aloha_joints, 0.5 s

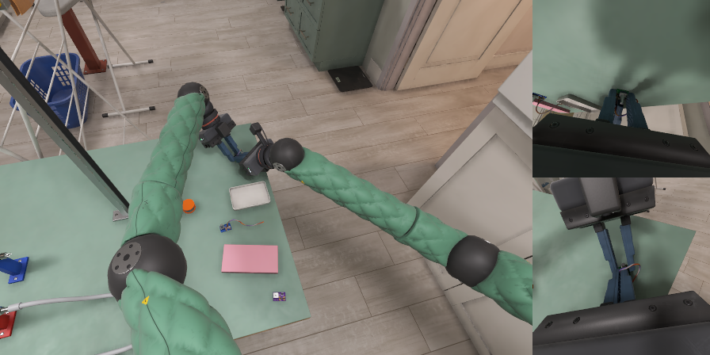R joints 49 -6 -55 70 -152 52 9, 903 363 23, 52 58 -63, 74 -67 0, 2. L joints 68 35 -68 48 103 -104 61, 923 379 16, -41 -46 -79, 74 -67 0, 19. Torso joints 641. Camera 367 365 702, 55 -9 -83, -14 -99 2
[1.189, 0.612, -1.187, 0.836, 1.801, -1.811, 1.058, 0.18, 0.852, -0.111, -0.955, 1.214, -2.646, 0.914, 0.152, 0.01, 0.641]

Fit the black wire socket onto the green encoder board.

[1.189, 0.612, -1.186, 0.838, 1.803, -1.812, 1.060, 0.15, 0.854, -0.111, -0.954, 1.212, -2.637, 0.924, 0.152, 0.00, 0.640]
